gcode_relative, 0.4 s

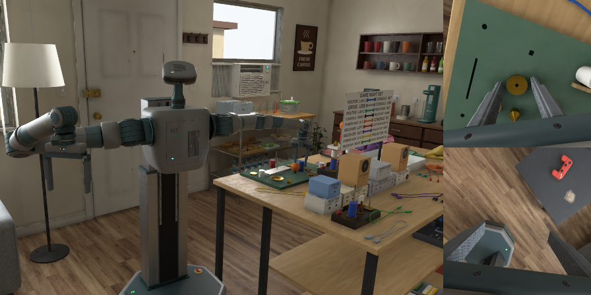R 283 -543 234, 0 -1 -100, -63 -78 0, 128. L -59 944 33, 0 0 -100, 82 58 0, 56. Base. Camera 1618 -765 712, -81 53 -24, 54 84 3

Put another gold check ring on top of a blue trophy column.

T2 G91 G1 X-0.6 Y-0.2 Z-0.1 A0.0 B0.0 C0.0 S30.6
